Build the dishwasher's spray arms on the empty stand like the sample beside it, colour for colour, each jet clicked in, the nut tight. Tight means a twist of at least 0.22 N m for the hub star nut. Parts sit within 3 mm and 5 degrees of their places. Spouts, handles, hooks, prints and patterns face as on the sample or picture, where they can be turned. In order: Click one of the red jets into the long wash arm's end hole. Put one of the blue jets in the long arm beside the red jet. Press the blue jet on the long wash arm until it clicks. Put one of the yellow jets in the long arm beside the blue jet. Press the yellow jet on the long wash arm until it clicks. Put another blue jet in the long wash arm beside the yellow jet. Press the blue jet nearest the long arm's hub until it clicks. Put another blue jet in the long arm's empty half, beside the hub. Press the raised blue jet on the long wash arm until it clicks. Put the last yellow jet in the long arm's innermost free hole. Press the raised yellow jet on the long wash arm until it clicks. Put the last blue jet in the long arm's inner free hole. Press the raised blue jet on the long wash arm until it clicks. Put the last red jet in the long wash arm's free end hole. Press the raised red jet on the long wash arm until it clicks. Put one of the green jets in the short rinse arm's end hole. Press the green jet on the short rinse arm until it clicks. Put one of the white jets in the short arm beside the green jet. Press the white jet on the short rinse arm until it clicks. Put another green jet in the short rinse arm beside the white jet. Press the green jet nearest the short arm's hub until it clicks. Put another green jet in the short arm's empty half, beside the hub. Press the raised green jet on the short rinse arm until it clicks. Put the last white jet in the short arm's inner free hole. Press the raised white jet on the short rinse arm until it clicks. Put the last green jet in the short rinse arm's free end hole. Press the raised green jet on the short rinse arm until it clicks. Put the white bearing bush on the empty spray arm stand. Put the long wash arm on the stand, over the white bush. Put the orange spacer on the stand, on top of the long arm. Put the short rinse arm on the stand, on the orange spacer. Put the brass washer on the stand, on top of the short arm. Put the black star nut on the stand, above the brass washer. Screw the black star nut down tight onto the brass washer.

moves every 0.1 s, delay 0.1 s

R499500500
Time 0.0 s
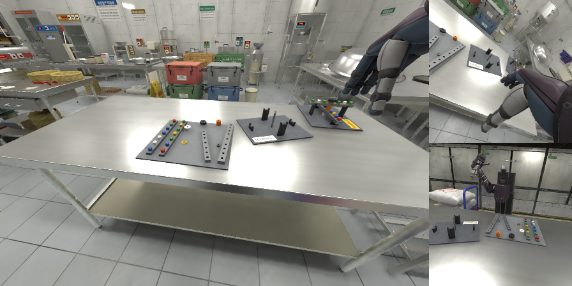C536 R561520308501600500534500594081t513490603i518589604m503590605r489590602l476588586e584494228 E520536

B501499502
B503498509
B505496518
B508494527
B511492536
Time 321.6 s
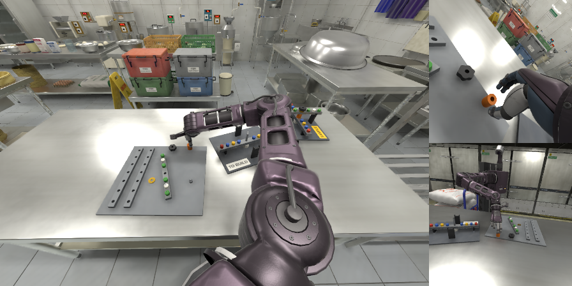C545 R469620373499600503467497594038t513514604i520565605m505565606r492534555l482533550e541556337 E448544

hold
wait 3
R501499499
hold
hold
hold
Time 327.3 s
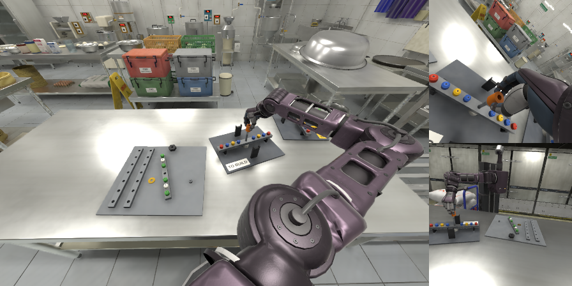C545 R538599378499600503471496596017t512523605i520553605m505552606r491536547l482535543e588557301 E448544

hold
R498504500501501499500
R498507501502500498500
R498508501501500498500
R499507501
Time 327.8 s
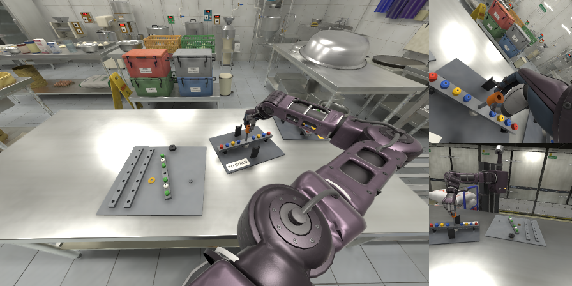C545 R538601378501600505471495596017t512522605i520553606m505552606r491536547l482535543e588557301 E448544

R499507500e500504500
R499506499
hold
hold
hold
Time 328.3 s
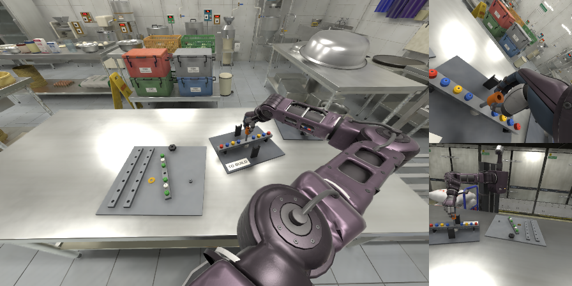C545 R538604378501600505472496596017t512522604i520553606m505552606r491536547l482535543e587557302 E448544

R499505500
R499511500
R499516499
R498520499
R499519499
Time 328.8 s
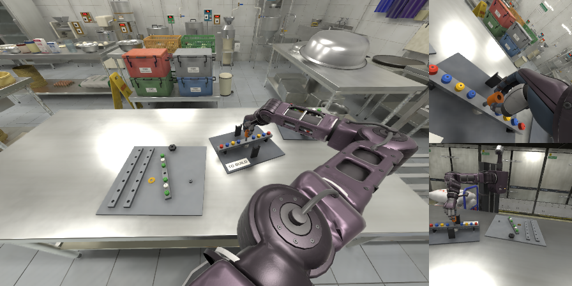C545 R538609378501600505472496596017t512522604i520553606m505552605r491536547l482535543e587558302 E448544

R499515499
R499511499
R499508499
R499504499
hold
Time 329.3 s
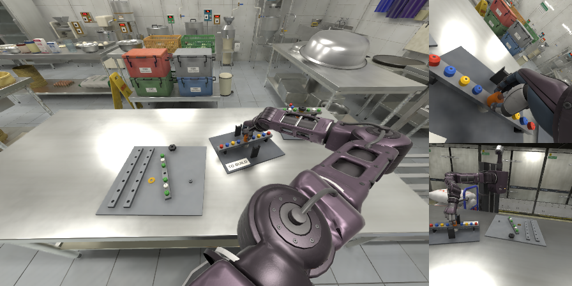C545 R538616378501600505472496596017t512522604i520553606m505552606r491536547l482535543e586558303 E448544

R499500499t501512497m500492496
hold
Rt501509498i499497499m500494498
Rt500503500i500499500m500498500
Rt500499500i500501500m500501500
Rt500497500i500503500m500503500
Rt500495500i500505500m500505500
Rt501491499i500511499m500512499r500499504l500499501
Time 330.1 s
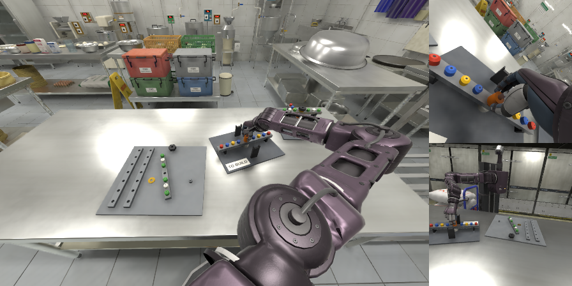C545 R538616378501600505472496596022t512520605i520555606m505555606r491536547l482535543e586558303 E448544

Rt501495500i500509500m500510500r500499503l500498505
Ri500505500m500506500r500498506
Rm500501500r500500503l500500502
Rm500499500r500501503l501500501
Rr500500502l501500501
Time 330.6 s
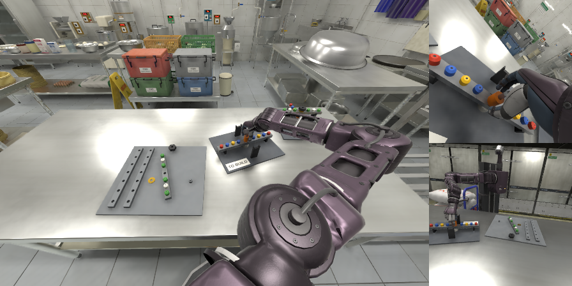C545 R538616378501600505472496596037t513514605i520564606m505565605r492535553l482533547e586558303 E448544

Rl501499502
R498498500
R497493499r500500501l500500501
R495488497501499500500r500500501l500500501
R486489492502493499500e501502498
R475494488502487498500r500499501
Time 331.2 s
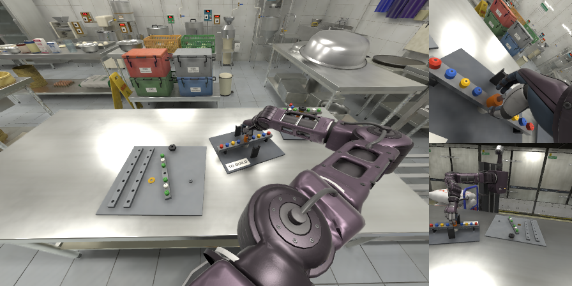C545 R537614378501600505471495596037t513514605i520564606m505564606r492534555l482533549e587558303 E448544

R468499485503484498500
R465502483503482498500
R464503482503482498500
R464504482503482498500
R464504482503482499500e493502510
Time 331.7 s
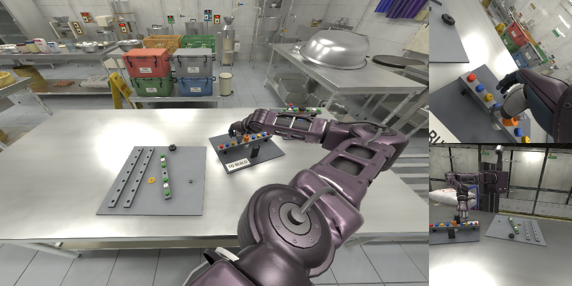C545 R521613370502599511445492583037t513514605i520564606m505564606r492534556l482532550e585557305 E448544

R464504482503482499500
R464503482503482498500
R464504482503482498500
R465504483503483499500
R465504482503482499500
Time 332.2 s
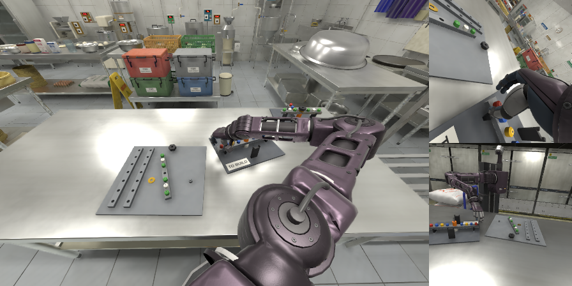C545 R503615361501598518421490560037t513514605i520564606m505564606r492534556l482532550e580557312 E448544

R465503482503482498500
R464503482504482498500
R464503483504482498500
R465504482503482498500
R465504482503482499500
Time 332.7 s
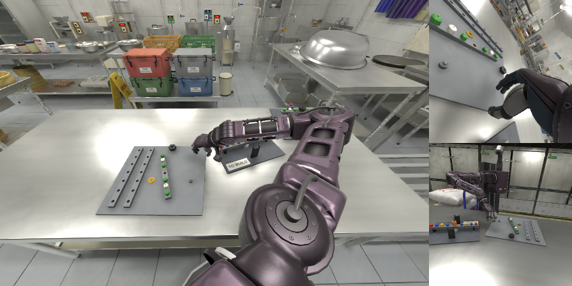C545 R484617352497597524405490530037t513514605i520564606m505564606r492534556l482532550e570556322 E448544

R465504482503483499500
R465503482503483498500
R464503482503482498500e469499519
R465504483503482498500e468496517
R466503483503482499500
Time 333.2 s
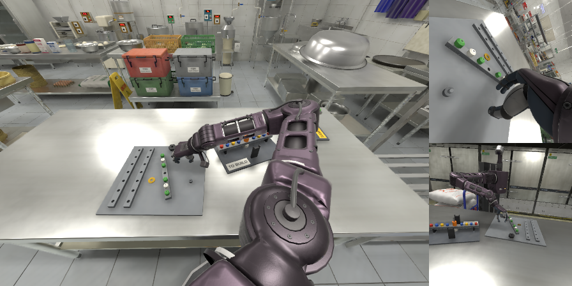C545 R466619343492596527400492498037t513514605i520564606m505564606r492534556l482532550e556557332 E448544

R466503482503483499500
R468503483504484498500
R476502487503487499500
R485501492501492500500
R493500496500496500500
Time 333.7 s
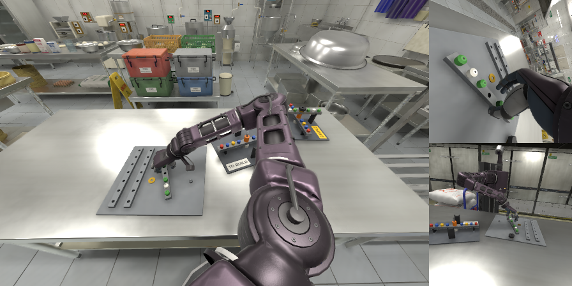C545 R450621335486595530405496468037t513514605i520564606m505564606r492534556l482532550e539556338 E448544

hold
hold
hold
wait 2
R501500498
hold
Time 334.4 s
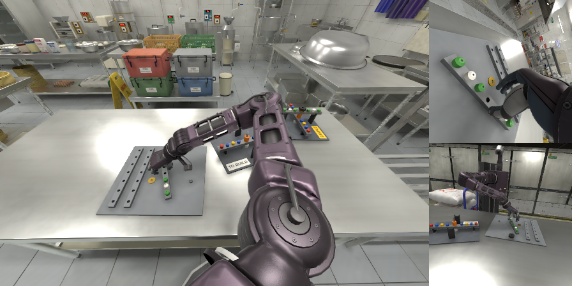C545 R448621334485595529406496465037t513514605i520564606m505564606r492534556l482532550e537555338 E448544

hold
hold
R500504500
R501509500
R501513499
R500514499
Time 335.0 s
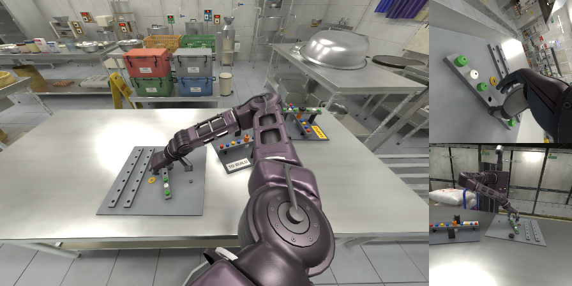C545 R448623334485595529407496465037t513514605i520564606m505564606r492534556l482532550e537556338 E448544

R500512499
R500509499
R500505499
hold
hold
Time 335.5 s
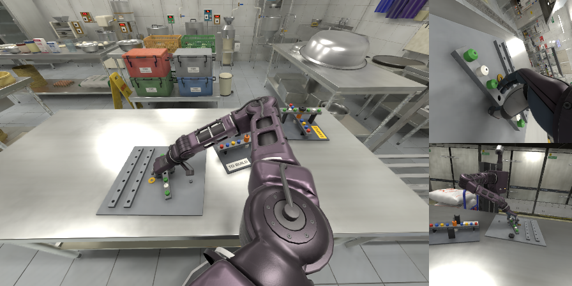C545 R448628334485595529407496465037t513514605i520564605m505564606r492534556l482532550e535559338 E448544

Rt500505500i500494500m500494500
hold
Rt500505500m500494500
Rt500505500i500494500m500494500
Rt500504500i500494500m500494500
Rt500505500i500494500m500497500
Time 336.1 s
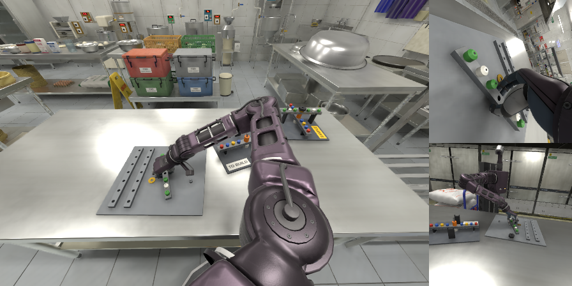C545 R448628334485595529407496465025t513520605i520558606m505557606r492534556l482532550e535559338 E448544

Rt500505500i500493500m500500499
Rt500500499i500493499
Rt500504499i500496499m500496499
Rt500509498i499495498m500494499r500500498l500501499
Rt501515496i499494497m499493498l501500498
